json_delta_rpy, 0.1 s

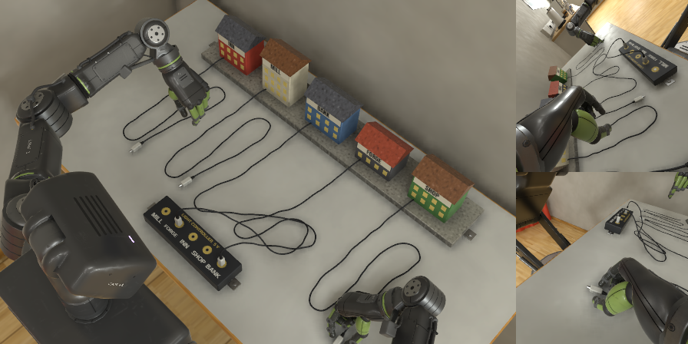R 387 -230 15, -43 -6 -90, -13 99 -1, 11, tips 15 28 124, 16 65 125, 7 43 74, -10 40 66, -22 39 59. L 503 357 142, 3 0 -100, 0 100 0, 10, tips 15 -29 124, 15 -65 126, 6 -43 74, -10 -40 66, -22 -39 60. Base. Camera -65 -450 1337, 39 40 -83, 70 -71 -1

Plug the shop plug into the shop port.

{}
